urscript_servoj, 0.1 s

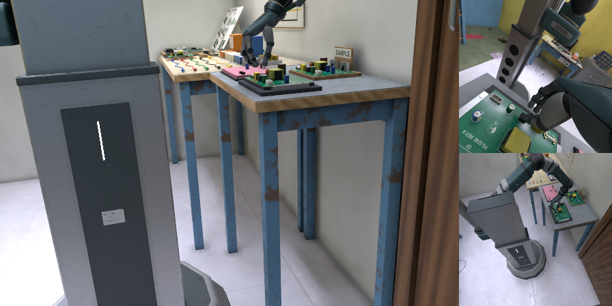R joints 80 54 85 78 -166, 112 -435 876, -15 0 -99, 3 100 -1, 11, tips 16 34 123, 24 60 125, 5 60 125. Torso joints 673. Base. Camera -998 -73 993, 93 -22 -31, -24 -97 -6
servoj([1.3985, 0.9469, 1.4854, 1.3650, -2.8886])
rq_move(226)
set_thumb([0.016, 0.034, 0.123])
set_index([0.024, 0.060, 0.125])
set_middle([0.005, 0.060, 0.125])
set_torso([0.673])
set_base([0.000, 0.000, 0.0000])

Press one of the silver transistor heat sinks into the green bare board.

servoj([1.3990, 0.9382, 1.4845, 1.3771, -2.8886])
rq_move(221)
set_thumb([0.015, 0.033, 0.124])
set_index([0.024, 0.061, 0.125])
set_middle([0.006, 0.061, 0.125])
set_base([0.000, 0.000, -0.0001])
